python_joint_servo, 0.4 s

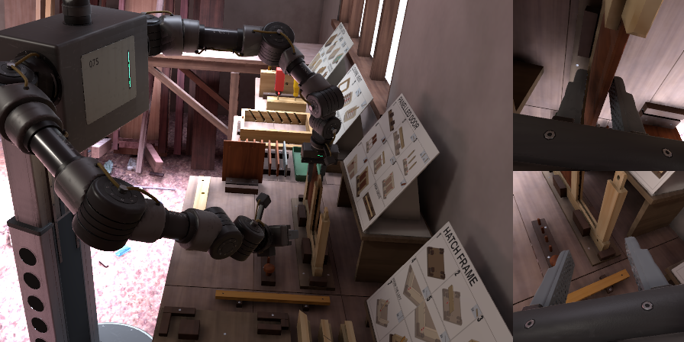R joints 74 27 -106 82 -7 15 -136, 608 -7 249, 19 87 -46, 93 -1 37, 56. L joints 91 33 -126 68 -64 9 -122, 582 424 184, -5 15 -99, -93 -36 0, 26. Torso joints 909. Base. Camera 878 -1045 1015, -28 83 -49, 93 36 7
right.servo_j([1.293, 0.479, -1.853, 1.432, -0.127, 0.263, -2.366])
right.gripper.move(0.056)
left.servo_j([1.589, 0.577, -2.206, 1.185, -1.125, 0.150, -2.129])
left.gripper.move(0.026)
torso.move(0.909)
base.move(0.000, 0.000, 0.000)

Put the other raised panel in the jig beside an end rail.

right.servo_j([1.294, 0.479, -1.853, 1.435, -0.129, 0.259, -2.365])
left.servo_j([1.721, 0.670, -2.155, 1.376, -1.248, 0.126, -1.972])
